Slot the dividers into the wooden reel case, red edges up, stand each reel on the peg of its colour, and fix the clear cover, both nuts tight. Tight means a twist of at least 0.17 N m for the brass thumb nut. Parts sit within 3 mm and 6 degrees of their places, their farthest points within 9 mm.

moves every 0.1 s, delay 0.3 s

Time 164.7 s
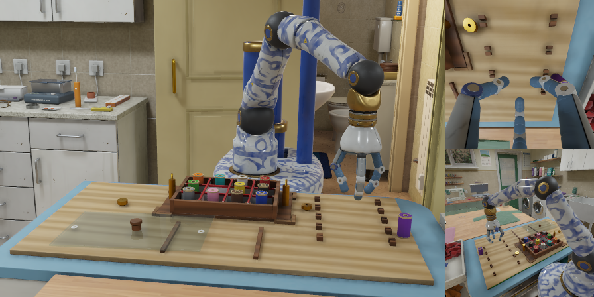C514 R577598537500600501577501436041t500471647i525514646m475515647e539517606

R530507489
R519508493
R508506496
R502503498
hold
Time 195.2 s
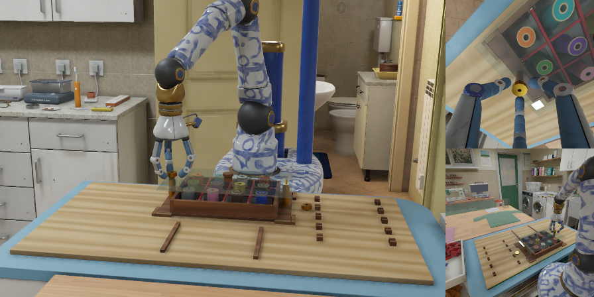C514 R464601586500600500535500406035t500474647i522513646m478513646e510499640

R500500500499444500500
R500500500499444500500
R500500500500447501500t500504500i497498500m504498500
R500500500500456501500t500510500i492495500m509495500
R500500500500469500500t500512500i490494500m510494500
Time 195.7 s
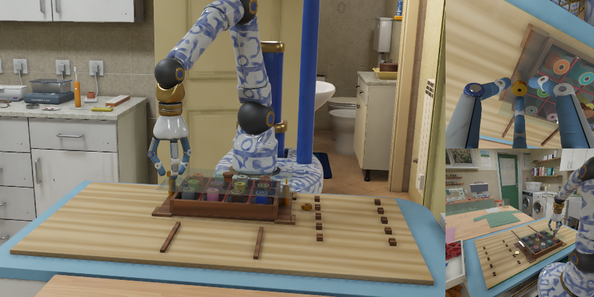C514 R464601586501600499600499491035t500474647i522513646m478513646e509499641

R500499501500485500500t500502499i498499499m502499499
Rt500507496i491494495m509495495
Rt500514492i483489489m519490488
R500500500t500519490i478487486m523487485
R500499500500504500500i479488487
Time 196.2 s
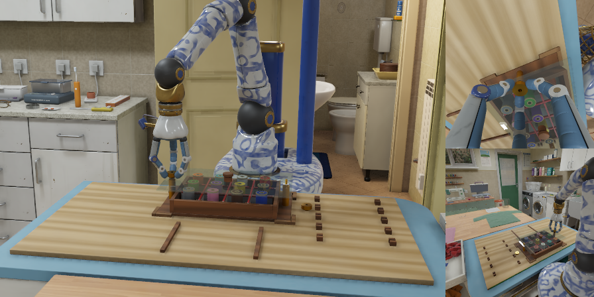C514 R464601586500600500588500547023t500480647i517510647m483509647e509499641

R500499500500515500500
R500499500500529500500
R500499500500543500500
R500499500500551500500t500519490i477489486m524486484
R500499500500554500500
